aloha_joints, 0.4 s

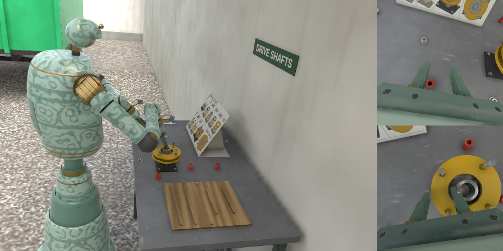R joints 45 30 -63 110 70 -121 -60, 454 -147 108, 37 -11 -92, -28 -96 0, 46. L joints 57 39 -92 121 32 -80 -81, 439 81 110, 66 -25 -71, -35 -94 0, 44. Torso joints 425. Base. Camera -274 -1474 890, 50 77 -40, 85 -51 10
[0.993, 0.674, -1.609, 2.106, 0.555, -1.395, -1.420, 0.40, 0.789, 0.529, -1.100, 1.928, 1.219, -2.106, -1.051, 0.42, 0.425, 0.000, 0.000, 0.000]

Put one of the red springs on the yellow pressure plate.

[0.865, 0.729, -1.626, 2.203, 0.445, -1.528, -1.270, 0.40, 0.954, 0.547, -1.067, 2.063, 1.520, -2.346, -0.924, 0.42, 0.425, 0.000, 0.000, 0.000]
